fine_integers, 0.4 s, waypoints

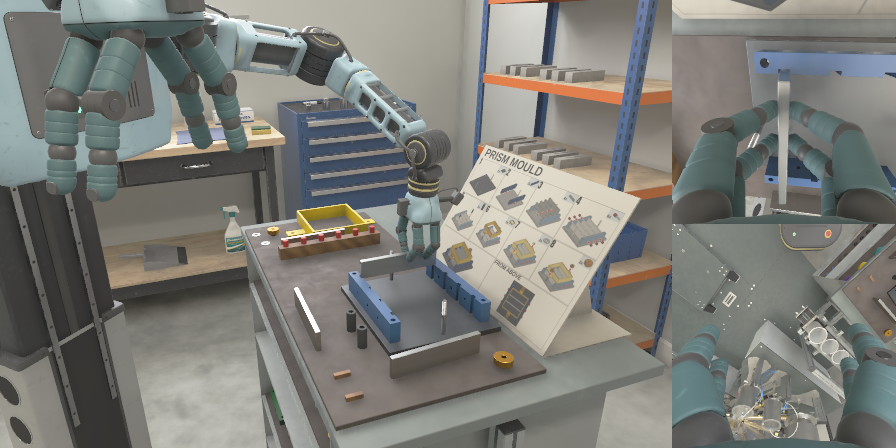R 429 -195 456, 0 0 -100, 0 100 0, 112, tips 19 -66 131, 19 66 131, -19 66 131, -19 -66 131. L 408 459 95, -9 5 -100, 72 -69 -10, 3, tips 18 9 130, 19 -10 131, -19 -10 131, -19 9 131. Base. Camera 709 -457 539, -44 82 -37, 89 46 -3
42854,-19481,45609,37,31399,-14,11170,1858,-6585,13116,1857,6569,13121,-1857,6569,13122,-1857,-6569,13121,40802,45884,9546,-28177,-12002,938,307,1789,926,13013,1857,-1001,13055,-1857,-1025,13080,-1857,919,13062,0,0,0

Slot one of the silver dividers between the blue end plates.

42867,-19515,45647,32,31407,22,11170,1858,-6583,13116,1857,6567,13123,-1857,6567,13123,-1857,-6567,13123,40710,46062,9146,-28717,-12210,727,0,1886,-1274,11812,1857,2427,10609,-1857,2477,10486,-1857,-2499,10616,-16,-7,-3
